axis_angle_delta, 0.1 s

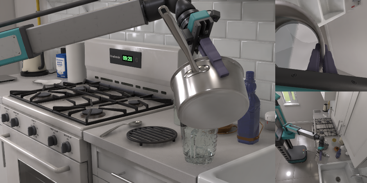R 610 -754 292, -13 -72 -68, -38 -59 71, 8. Camera -247 -1469 497, 61 76 -22, 77 -63 -2

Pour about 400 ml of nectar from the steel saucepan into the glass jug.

position: 0.0 0.5 0.6; rotation: 0.97 -0.26 0.00 0.8; gripper: 0.0
